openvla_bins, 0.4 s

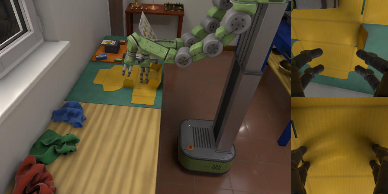R -3 -156 1586, -2 78 62, -11 61 -78, 126, tips 18 -73 146, 18 73 146, -18 73 147, -18 -73 146. L -125 -176 1456, -24 62 75, -12 74 -66, 63, tips 18 39 141, 18 -40 141, -18 -40 141, -18 40 141. Base. Camera 877, 2 -78 -62

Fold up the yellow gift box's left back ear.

129 115 118 128 128 128 235 129 128 128 128 128 128 128 127 128 128 128 127 132 129 126 122 131 125 142 128 130 131 128 126 131 128 126 131 128 129 131 128 128 128
